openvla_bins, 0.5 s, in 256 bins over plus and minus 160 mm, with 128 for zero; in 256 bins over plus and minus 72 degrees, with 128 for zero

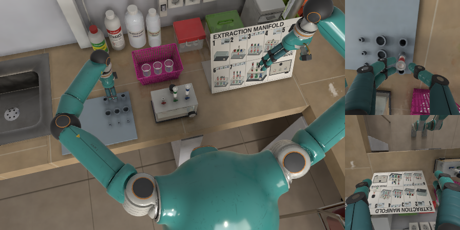R 385 -188 922, -1 40 92, -97 21 -10, 126, tips 0 -75 146, 12 74 147, -12 74 147. L -275 -107 1209, -1 45 89, -23 -87 43, 24, tips 0 21 145, 12 -20 147, -12 -20 146. Base. Camera 1156, 1 -40 -92

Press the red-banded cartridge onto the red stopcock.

128 128 128 128 128 128 255 128 128 128 128 128 128 128 128 128 127 130 134 128 128 128 33 128 125 128 128 132 128 128 131 128 128 128 128
